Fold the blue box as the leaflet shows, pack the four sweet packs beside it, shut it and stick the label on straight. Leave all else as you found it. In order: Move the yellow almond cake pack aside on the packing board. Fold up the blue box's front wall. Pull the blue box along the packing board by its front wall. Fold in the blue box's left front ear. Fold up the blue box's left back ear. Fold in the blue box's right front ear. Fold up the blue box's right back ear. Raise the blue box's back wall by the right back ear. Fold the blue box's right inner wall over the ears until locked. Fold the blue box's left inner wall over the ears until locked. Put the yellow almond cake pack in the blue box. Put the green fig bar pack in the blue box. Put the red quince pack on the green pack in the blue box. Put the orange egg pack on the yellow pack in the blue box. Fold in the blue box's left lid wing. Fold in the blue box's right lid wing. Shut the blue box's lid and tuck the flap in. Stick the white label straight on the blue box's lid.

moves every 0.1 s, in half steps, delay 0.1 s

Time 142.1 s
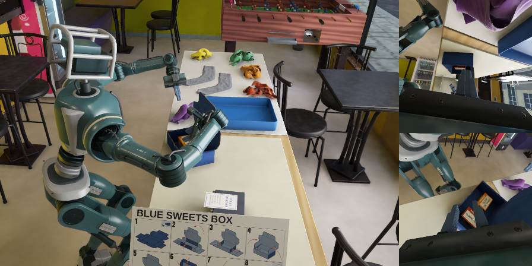C532 R491697553442565549515449585030e481672465 L485703642529561426595490529000e397689690

R519474458554436466500 L609486431462464499500
R524476470556440463500 L600488437464468498500
R527476481556444458500 L564492460476480498500e531514481
R532472488558446455500 L526496487
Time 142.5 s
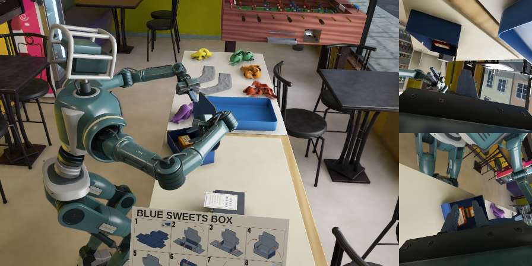C532 R495692546438562548466423554030e481673465 L504701629544543421587501549000e407694684

R539470499560452451500 L503498502499496497500
R547468511562458448500
R556464523564466444500e511496513
R564460534565472443500e509494512
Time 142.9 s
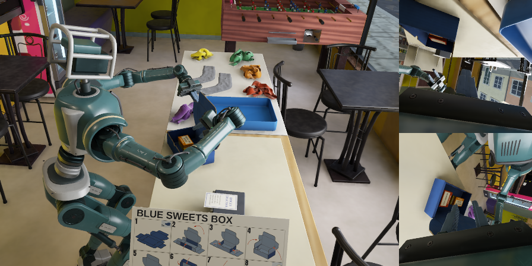C532 R505685547445561557428431505030e483673467 L505700630546542422586500551000e407693685

R569456544566478441500e512494516
R571456550566482441500
R571452550566482441500
R567454545561484445500
